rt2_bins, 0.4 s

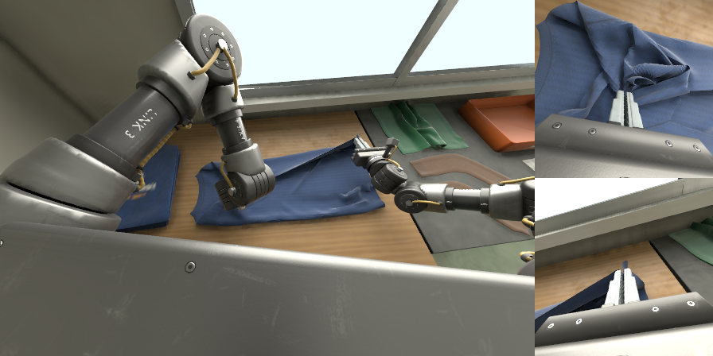R 622 -302 75, 95 18 -26, 19 -98 0, 4. L 387 129 34, 45 11 -89, 22 -97 0, 4. Base. Head 6 60. Camera 116 6 613, 49 5 -87, 10 -99 0

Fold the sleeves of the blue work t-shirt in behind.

0 117 125 125 133 107 128 242 128 128 128 128 128 128 241 128 128 128 128 128
